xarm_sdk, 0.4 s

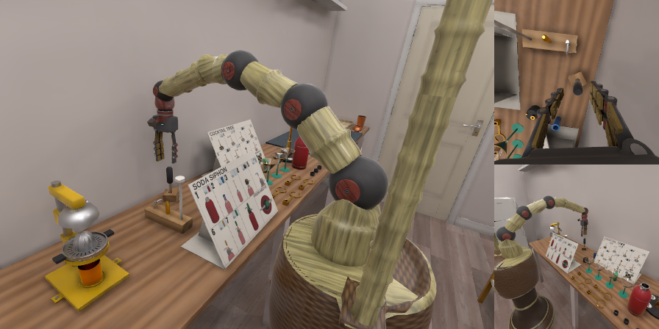R 788 -219 217, -1 3 -100, 100 7 0, 58. Base. Camera 66 613 652, 35 -85 -39, -91 -41 7
arm.set_servo_cartesian([788.4, -219.0, 217.0, -179.8, -1.7, 94.2])
arm.set_gripper_position(372)
base.move(0.0, 0.0, 0.0)

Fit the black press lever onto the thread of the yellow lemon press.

arm.set_servo_cartesian([792.7, -232.3, 209.9, -180.1, -0.1, 96.5])
